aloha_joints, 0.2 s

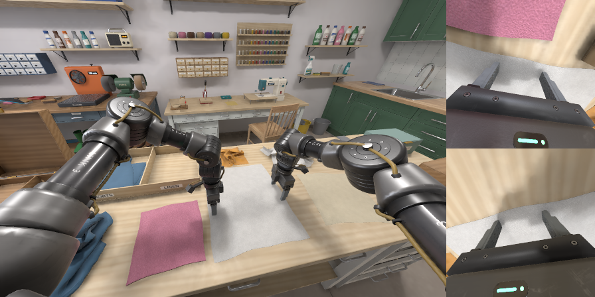R joints 95 0 -125 51 -65 26 31, 654 -126 881, 0 0 -100, -92 -40 0, 85. L joints 102 17 -122 101 -60 6 106, 514 156 882, 0 0 -100, 92 40 0, 85. Torso joints 733. Base. Camera 136 20 1447, 80 19 -57, 23 -97 0
[1.784, 0.297, -2.137, 1.761, -1.046, 0.107, 1.841, 0.77, 1.665, 0.005, -2.186, 0.893, -1.130, 0.447, 0.549, 0.77, 0.733, 0.000, 0.000, 0.000]

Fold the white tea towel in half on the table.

[1.765, 0.297, -2.135, 1.751, -1.046, 0.094, 1.834, 0.77, 1.653, 0.001, -2.191, 0.882, -1.122, 0.445, 0.546, 0.77, 0.734, 0.000, 0.000, 0.000]
